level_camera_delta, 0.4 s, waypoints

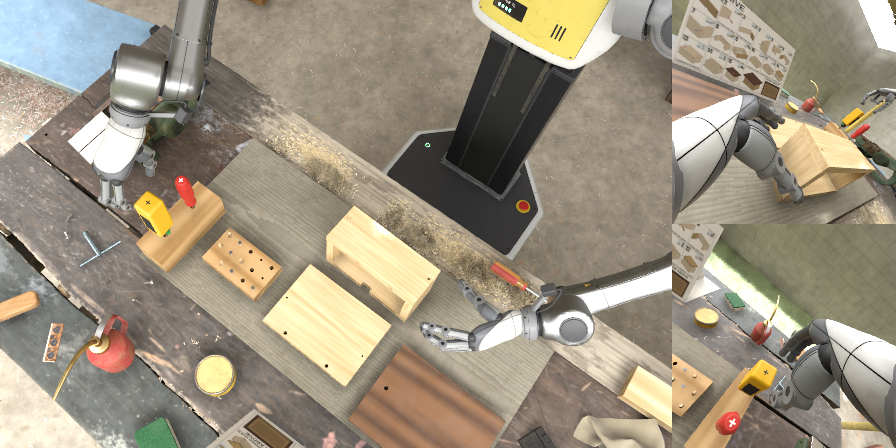R -346 975 495, 0 100 0, -54 0 -84, 58, tips 13 14 134, 25 89 136, 7 88 135, -10 43 71. L 236 1131 316, -73 33 60, 64 -1 77, 104, tips 9 10 133, 24 -111 135, 7 -112 136, -12 -112 131. Base. Camera 2055, 2 92 40, 100 -2 0

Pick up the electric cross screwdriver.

R509535487500503503503t500498500i500499500m500502500r500500500 L477504514499500501500t500500501i500500500m500500500 B500500500
